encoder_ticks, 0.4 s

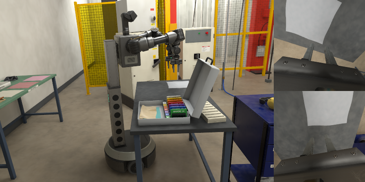R joints 101 9 -111 95 -70 10 93, 518 -77 182, -1 0 -100, 99 -14 -1, 35. L joints 103 13 -116 92 -67 12 70, 544 125 181, -1 0 -100, -99 13 1, 36. Torso joints 792. Base. Camera -327 -1988 662, 21 93 -31, 97 -24 -6
3201,2149,781,3123,1256,2162,3108,35,3221,2200,729,3095,1286,2190,2850,36,792,0,0,2048

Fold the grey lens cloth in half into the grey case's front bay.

3115,2101,746,2956,1290,2138,3085,35,3139,2131,653,2850,1346,2227,2624,36,792,0,0,2048
